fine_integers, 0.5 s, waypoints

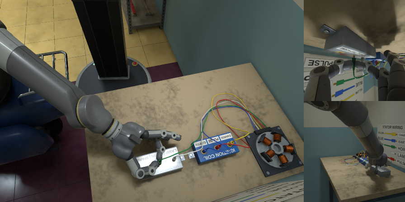R 715 261 59, 40 73 -55, -87 49 0, 4, tips 0 -15 158, 30 94 176, 0 12 161, -30 94 177. Camera 824 208 674, -47 6 -88, 5 100 4
71530,26129,5876,-11252,19170,6060,364,0,-1543,15837,3034,9361,17637,0,1152,16145,-3034,9405,17701

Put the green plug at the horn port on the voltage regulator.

71518,26009,5365,-11251,19184,6056,0,0,667,14133,3034,9345,17634,0,-2239,13441,-3034,9507,17606
